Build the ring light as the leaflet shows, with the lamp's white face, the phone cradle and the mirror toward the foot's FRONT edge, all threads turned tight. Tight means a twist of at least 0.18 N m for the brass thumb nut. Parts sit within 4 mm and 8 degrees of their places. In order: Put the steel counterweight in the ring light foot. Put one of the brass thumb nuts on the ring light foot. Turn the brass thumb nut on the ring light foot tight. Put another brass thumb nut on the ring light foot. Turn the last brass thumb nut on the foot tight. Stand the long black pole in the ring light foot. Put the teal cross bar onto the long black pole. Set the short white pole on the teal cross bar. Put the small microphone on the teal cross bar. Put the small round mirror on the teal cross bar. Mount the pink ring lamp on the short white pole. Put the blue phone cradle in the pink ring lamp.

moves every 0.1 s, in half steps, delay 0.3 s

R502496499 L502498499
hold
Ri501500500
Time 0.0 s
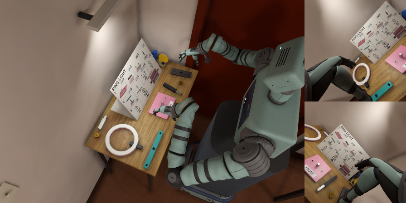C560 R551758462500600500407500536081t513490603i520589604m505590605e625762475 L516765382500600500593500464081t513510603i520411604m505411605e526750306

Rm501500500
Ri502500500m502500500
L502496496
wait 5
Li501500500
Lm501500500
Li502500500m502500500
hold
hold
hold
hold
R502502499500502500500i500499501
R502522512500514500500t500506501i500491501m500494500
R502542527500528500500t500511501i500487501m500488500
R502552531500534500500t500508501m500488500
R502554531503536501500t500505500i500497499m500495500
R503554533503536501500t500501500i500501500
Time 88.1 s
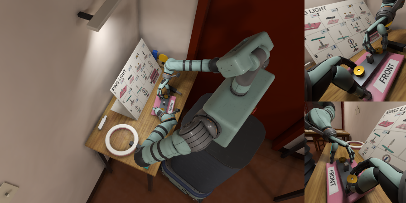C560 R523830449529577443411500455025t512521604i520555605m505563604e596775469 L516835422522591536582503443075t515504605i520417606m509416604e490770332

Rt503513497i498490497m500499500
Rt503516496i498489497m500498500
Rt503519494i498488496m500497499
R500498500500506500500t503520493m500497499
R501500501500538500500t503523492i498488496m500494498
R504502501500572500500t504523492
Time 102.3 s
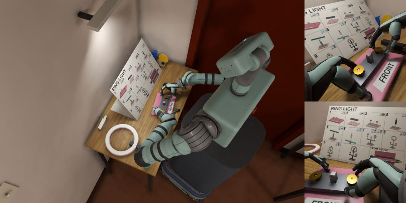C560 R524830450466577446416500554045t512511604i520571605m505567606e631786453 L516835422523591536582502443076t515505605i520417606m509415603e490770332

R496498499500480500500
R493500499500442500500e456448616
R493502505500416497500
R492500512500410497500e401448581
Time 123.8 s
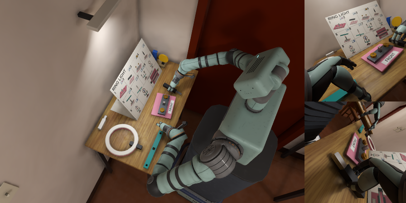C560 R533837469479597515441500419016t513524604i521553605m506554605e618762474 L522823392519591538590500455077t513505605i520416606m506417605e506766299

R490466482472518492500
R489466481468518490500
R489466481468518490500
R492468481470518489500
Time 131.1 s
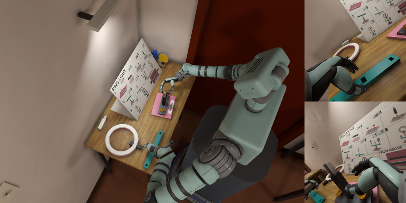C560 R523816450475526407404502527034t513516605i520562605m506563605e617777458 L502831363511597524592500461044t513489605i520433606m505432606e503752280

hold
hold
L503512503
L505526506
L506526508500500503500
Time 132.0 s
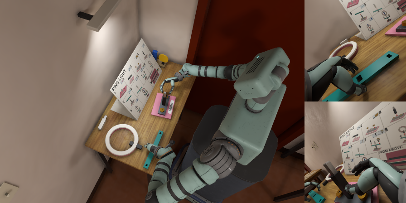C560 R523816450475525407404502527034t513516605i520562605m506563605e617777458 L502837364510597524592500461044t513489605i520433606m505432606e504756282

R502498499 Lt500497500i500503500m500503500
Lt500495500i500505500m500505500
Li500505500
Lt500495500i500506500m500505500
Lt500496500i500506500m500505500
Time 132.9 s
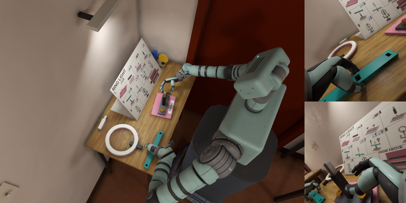C560 R523816450475525407404502527034t513516605i520562605m506563605e617777458 L502838364510597524592501461032t513483605i520440606m506437605e505757283

Lm500505500
Lm500505500
Lm500505500
Lt500493499i499505498m499502499
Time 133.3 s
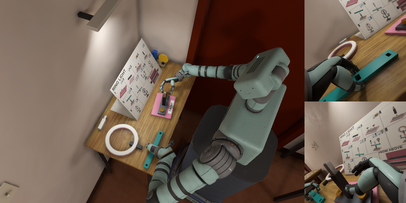C560 R523816450475525407404502527034t513516605i520562605m506563605e617777458 L503838364510597524592500461026t513482605i520444606m506443605e505757283

Lt502479495i499512497m499507497
Lt503468489i498517494m499513494
Lt504466487i498517494m499515494
Lt503469489m499514494
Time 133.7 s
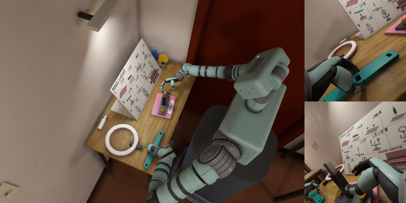C560 R523816450475525407404502527034t513516605i520562605m506563605e617777458 L503838364510597524592500461025t513482604i520445605m506445605e505757283

Lt503476493i497513496m499511496
hold
Lt503474491i497514495m499512495
Lt504471489i498516494m499513494
R504494499502500499500 Lt503472490i498515495m500512495
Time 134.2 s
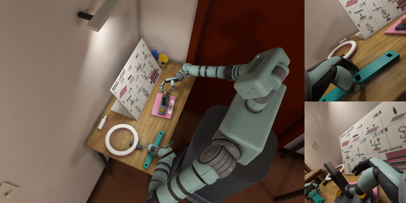C560 R523816450475525407404502527034t513516605i520562605m506563605e618777458 L503838364510597524592500461022t512480604i521446605m505445605e505757283

R524480504515502496500 Lt503474491
R542466507528506493500 Li498514495
R552460506532508492500 Lt503471489i499516494m499513495
R555460506532510492500 Lt503472490i499515495m499512495
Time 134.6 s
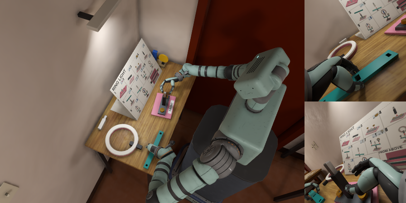C560 R523816450475526407404502527034t513516605i520562605m506563605e618777458 L503838364510597524592500461022t512480604i520446605m505445605e505757283

R550458507532508492500 Lt503476492i499513496m499510496
R549458506531508490500
R549460506532508489500 Lm499511496
R551460505534508490500
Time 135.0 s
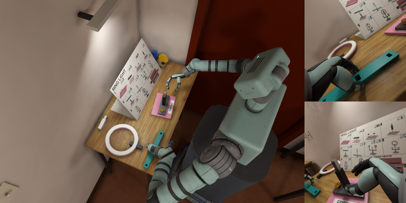C560 R534809452471548417406502534034t513516605i520562605m506563605e637769465 L503838364510597524592500461022t512480604i521446605m506445605e505757283

R551460502532506492500 Lt503472490i497515495m499512495
R545462501530506493500 Lt503474491i497514495m499511495
R527476501519504495500 Lt503475492m499511496
R510490499506502498500 Lt504472490i498515495m499512495
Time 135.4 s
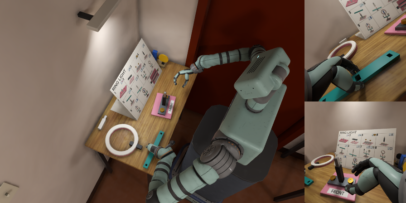C560 R544802454471570434408500540034t513516605i520562605m506563605e649751475 L503838364510597524592500461022t512480604i521446605m506445605e505757283

Lt503476492i498514496m500511496
Lt503474491i498514495m500511495
Lt504471489i497516494m499513495
Lt504468487i497518493m499514494
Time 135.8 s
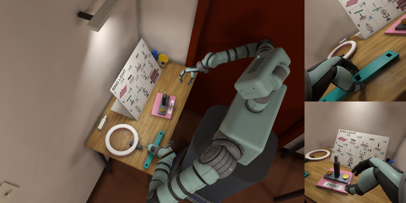C560 R551797455472579446410497543034t513516605i520562605m506563605e655745476 L503838364510597524592500461022t512480604i520446606m505445605e505757283

L500486500t504466486m499515493
L501462504e486482499
L504438517500498500500t503473490i498515495m499512495e481478505
L510424534t503476492i499513496m499510496e482484515
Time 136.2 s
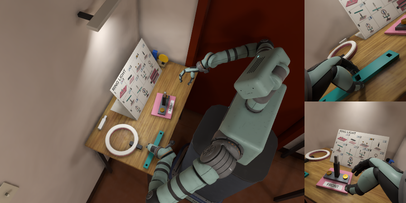C560 R551797455472579446410497543034t513516605i520562605m506563605e655745476 L503838364510597524592500461022t513480604i520446606m505445605e505757283

L514416548500498500500t504472490i498515495m499512495e482490528
L515414555500496500500t504469488i498517494m499513494e479496538
L513414557t504466486i497519493m499515493e480498545
L515414555500498500500e483500551
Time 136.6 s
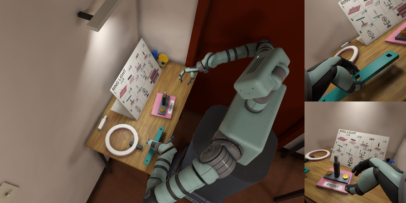C560 R551797455472579446410497543034t513516605i520562605m506563605e655745476 L503826369510597524592500462022t512480604i520446606m506445605e501754284

L515416555501496502500e483500558
L515424558501496502500e485502567
L516434562500496500500e489504574
L517442564500496500500e494506580
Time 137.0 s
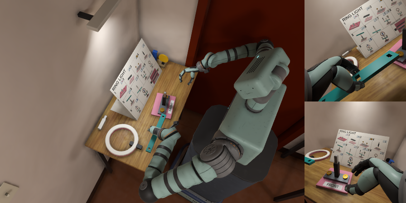C560 R551797455472579446410497543034t513516605i520562605m506563605e655745476 L506808381509597524593500464022t512480604i520446606m506445605e497753293

L517450567500496500500e498504585
L518458571500496500500e505504587
L517466574501496502500e510502588
L519476576503494500500e515500587
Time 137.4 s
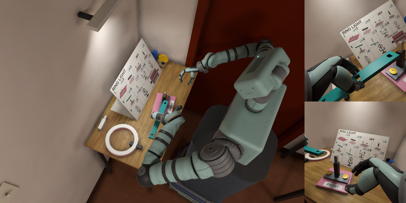C560 R551797455472579446410497543034t513516605i520562605m506563605e655745476 L509793395508597524594500467022t512480604i520446606m506445605e495754310

L520486577503494500500
L521492581501494502500
L519502583500496500500
L519514583502496499500
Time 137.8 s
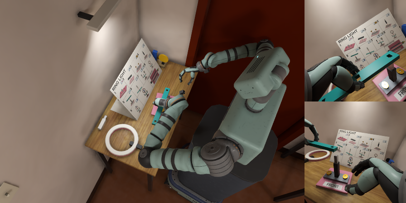C560 R551797455472579446410497543034t513516605i520562605m506563605e655745476 L513787412507597524596500470022t512480604i520446606m506445605e497754329

L518524568503496500500e533492561
R500496497 L511534545
L505530522503498500500
L501514504
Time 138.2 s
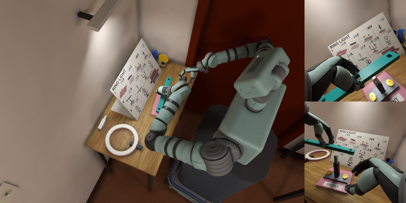C560 R551797455472579446410497543034t513516605i520562605m506563605e655745476 L517788431507597524597500474022t512480604i520446606m506445605e504754347

hold
hold
hold
hold
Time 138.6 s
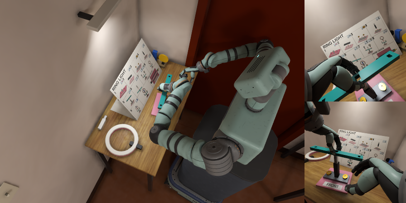C560 R551797456472579446410497543034t513516605i520562605m506563605e655745476 L519794438506597525597500476022t512480604i520446606m506445605e508754353

hold
hold
L500496497
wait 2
L502498496500498500500
L503498495502496499500
L503498495502496499500
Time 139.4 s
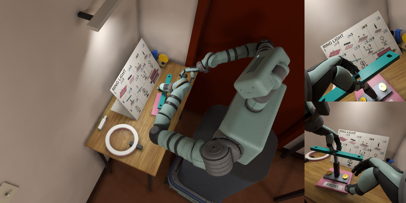C560 R551797455472579446410497543034t513516605i520562605m506563605e655745476 L519794438506596526597500476022t512480604i520446606m506445605e508754353

L502500496
L500502497
L500502497
L500502497
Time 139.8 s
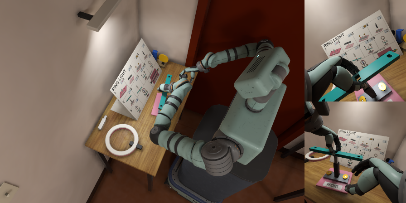C560 R551797455472579446410497543034t513516605i520562605m506563605e655745476 L519794437506596526598500478022t512480604i520446606m506445605e508755352

L500504497t506466485
L500510497
L502516496
L502520496
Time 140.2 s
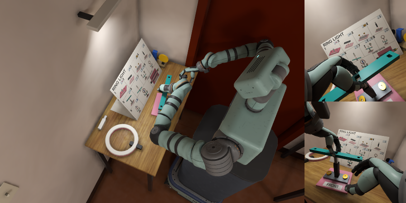C560 R551797455472579446410497543034t513516605i520562605m506563605e655745476 L519796437506596526598500478022t512480604i520446606m506445605e509755352

L500520497
L500518497
L500518497
L500518497t503467486i497519492
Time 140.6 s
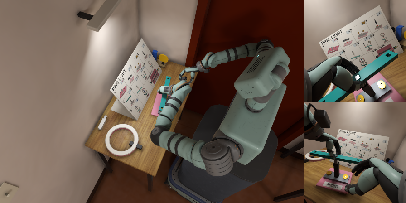C560 R551797455472579446410497543034t513516605i520562605m506563605e655745476 L519800437506596526598500478022t514480604i520445606m506445605e509756352

L500516497e500500500
L500508497e498498501
L500500497e498498501
hold
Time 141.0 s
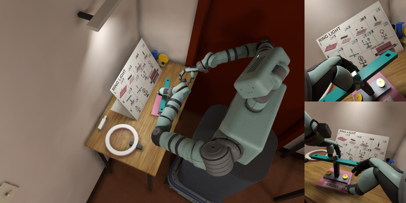C560 R551797455472579446410497543034t513516605i520562605m506563605e655745476 L519805437506596526598500478022t513480604i519445606m506445605e510758352

hold
Lt501482495i500510497m500507497
Lt500501500i500501500m500501500
Li500499500m500499500
Lt500501500i499498500m500498500
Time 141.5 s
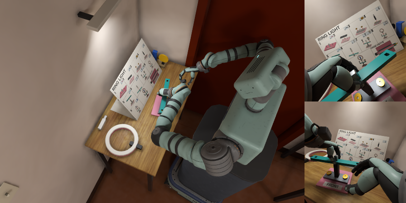C560 R551797455472579446410497543034t513516605i520562605m506563605e655745476 L519806437506596526598500478022t513480604i517445606m505446605e510757352

Lt500501500i499497500m500497500
Lt500502500i499497500m500497500
Lt500506500i501492500m500492500
Li502492500m500492500
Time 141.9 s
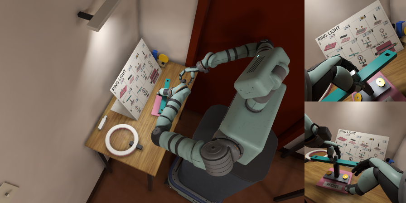C560 R551797455472579446410497543034t513516605i520562605m506563605e655745476 L519806437506596526598500478027t513483605i517443606m505443605e510757352

Lt500503500
Li502497499
hold
hold
hold
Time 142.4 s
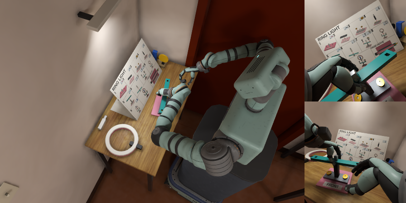C560 R551797455472579446410497543034t513516605i520562605m506563605e655745476 L519806437506596526598500478040t513488605i519435606m505435605e510757352

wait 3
L501486494
L500464487t500499500
L494448477
L486444465
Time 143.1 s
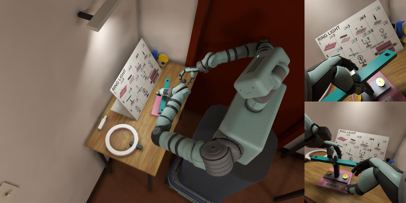C560 R551797455472579446410497543034t513516605i520562605m506563605e655745476 L519805437506596526598500478041t513488605i520434605m505434605e510757352

L478456448500502503500e467490460
L468476430498504504500e461490441
L462492420497506505500e461492428
L459498417494508505500e463490421
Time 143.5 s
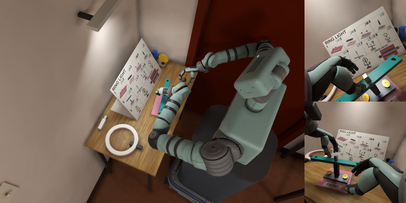C560 R551797456472579446410497543034t513516605i520562605m506563605e655745476 L517795432506596526598500478040t513487605i520434605m505434605e507757348

L458498415492508506500e465486420
L458496415494508508500e468480418
L459498417492510509500e472474416
L458498418492514512500e478468417
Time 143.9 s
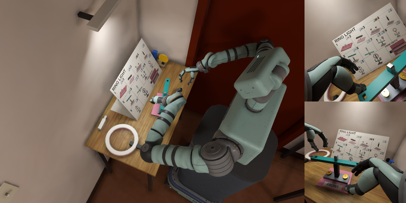C560 R551797455472579446410497543034t513516605i520562605m506563605e655745476 L508793414503597523596503473040t513487605i520434605m505434605e498755332

L469498435492510509500e485472435
L486498467495504504500
hold
hold
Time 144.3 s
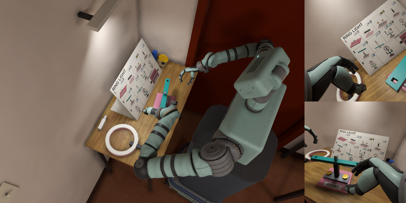C560 R551797455472579446410497543034t513516605i520562605m506563605e655745476 L499793397497598518593509464040t513487605i520434605m505434605e492749314

hold
R500500497 L502502499e506516498
R500512497e498512504 L500512497e518554490
R500526497e496520508 L500526497e528586487
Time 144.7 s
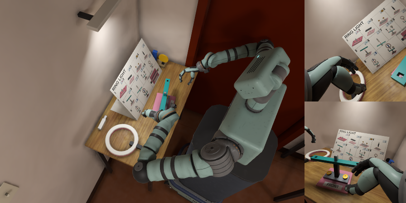C560 R551797455472579446410497543034t513516605i520562605m506563605e655745476 L498793395497598517593509463040t513487605i520434605m505434605e491747310

R500538497e495528509 L500540497e534602487
R500548497e494536508 L500550500e541608490
R502548499e495538507 L502548499e538600492
R502540499e497536505 L500540497e530586496
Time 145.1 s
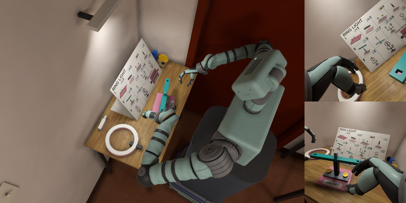C560 R551802455472579446410497543034t513516605i520562605m506563605e655748477 L498798395497599517593509463040t513487605i520434605m505434605e495758308

R502536499e497534505 L500536497500500500500e528580500
R500534497e497534505 L502536499e528578503
R500536497e495534507 L502538499e533580502
R500536497500500500500e495534507 L502536499e535580505
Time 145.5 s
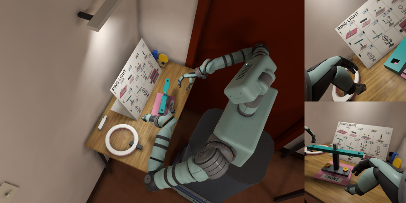C560 R551812455472579446410498543034t513516605i520562605m506563605e654756478 L498808395497599517593509463040t513487605i520434605m505434605e503779307

R502534499e497534505 L500534497e538580508
R502534499e497534505 L502534499501500502500e547584510
R500532497e497534505 L502534499e561588514
R500524497e498528507 L500526497e569588523
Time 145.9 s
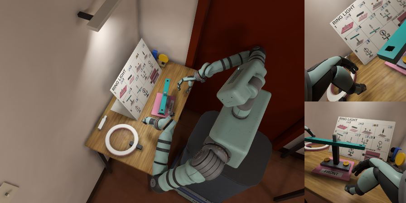C560 R551822455472579446410498543034t513516605i520562605m506563605e653763479 L498818395498599516593508463040t513487605i520434605m505434605e510797307

R502510496e499516508 Le572572531
Le556538524
hold
hold
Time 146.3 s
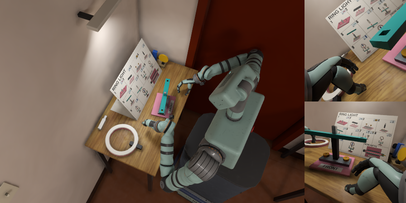C560 R551829455472579446410498543034t513516605i520562605m506563605e653770481 L498825395498599517593508463040t513487605i520434605m505434605e522816311

R500500497 L502500496501500502500
hold
L476500502500500503500t500498500m500501500
L434498508496498508500t500493499i500503500m500503499
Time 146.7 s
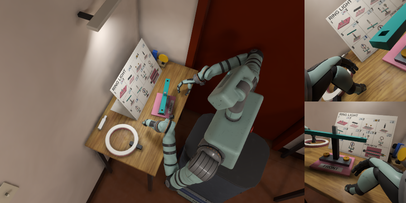C560 R551828455472579446410498543034t513516605i520562605m506563605e653771481 L498825395497598517593509463040t513487605i520434605m505434605e530820314

L404498509496496511500t500498500i500501500m500501500
L395498509499498511500t500501500e429468499
L394496510499498511500e429462499
L394496510499498511500e436462504
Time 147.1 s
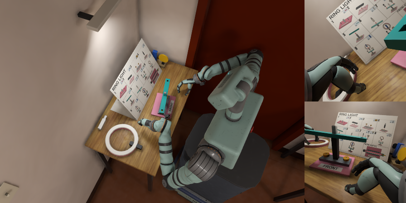C560 R551828455472579446410498543034t513516605i520562605m506563605e653771481 L489825396493599515592513464036t513483604i520435605m505436605e525819314

L395494509499498511500e441460507
L395494509499498511500e444460510
L395496511499498511500e447458515
L395498511498498510500e451458520
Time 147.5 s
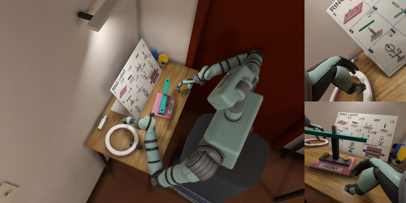C560 R551829455472579446410498543034t513516605i520562605m506563605e653771481 L465825398485598514592519465038t513485604i520435605m505436605e511811315

L400498510499498511500e459460523
L408504508499498511500e466464525
L425514507499498508500
L447528505501498507500
